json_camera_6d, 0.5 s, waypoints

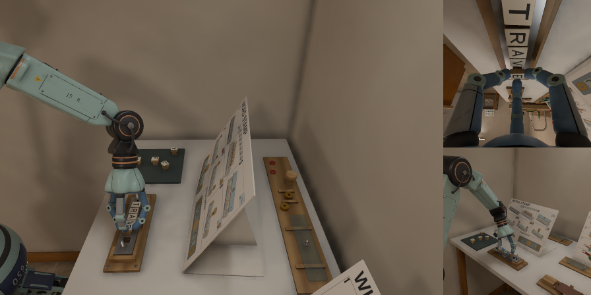R -238 197 689, -1 100 9, 89 5 -46, 17, tips 0 -20 146, 18 10 146, -7 4 143. Base. Camera 618, 1 -82 -58
{"arm": {"position": [-0.238, 0.197, 0.689], "rotation": [0.461, -0.072, 0.885, 0.887, 0.049, -0.458], "gripper": 0.017, "thumb": [0.000, -0.020, 0.146], "index": [0.018, 0.010, 0.146], "middle": [-0.007, 0.004, 0.143]}, "base": [0.000, 0.000, 0.000]}

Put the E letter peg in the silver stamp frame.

{"arm": {"position": [-0.238, 0.202, 0.692], "rotation": [0.461, -0.073, 0.884, 0.887, 0.050, -0.458], "gripper": 0.002, "thumb": [0.000, -0.016, 0.144], "index": [0.014, 0.004, 0.143], "middle": [-0.007, 0.004, 0.143]}, "base": [0.000, 0.000, 0.000]}
